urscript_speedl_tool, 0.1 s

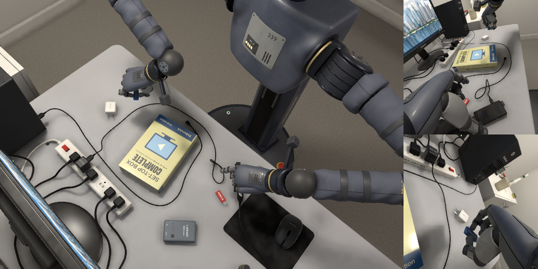R -150 931 639, -7 98 20, -99 -5 -10, 5, tips 18 32 107, 18 60 108, 6 45 63, -10 43 56, -22 41 51. L 184 921 372, -1 94 34, 99 5 -9, 71, tips 15 12 123, 15 -104 124, 6 -43 74, -10 -40 66, -21 -39 59. Base. Camera 1028, 6 88 48, 100 -7 0

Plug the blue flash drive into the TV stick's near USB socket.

speedl(in_tool([0.000, 0.000, 0.000, 0.00, 0.00, 0.00]), a=5) # right
rq_move(255) # right
set_thumb([0.000, 0.000, 0.000]) # right
set_index([0.000, 0.000, 0.000]) # right
set_middle([0.000, 0.000, 0.000]) # right
set_ring([0.000, 0.000, 0.000]) # right
set_little([0.000, 0.000, 0.000]) # right
speedl(in_tool([-0.002, 0.003, 0.000, 0.00, 0.00, 0.00]), a=5) # left
rq_move(67) # left
set_thumb([0.000, 0.000, 0.000]) # left
set_index([0.000, 0.000, 0.000]) # left
set_middle([0.000, 0.000, 0.000]) # left
set_ring([0.000, 0.000, 0.000]) # left
set_little([0.000, 0.000, 0.000]) # left
set_base([-0.116, -0.002, 0.50])
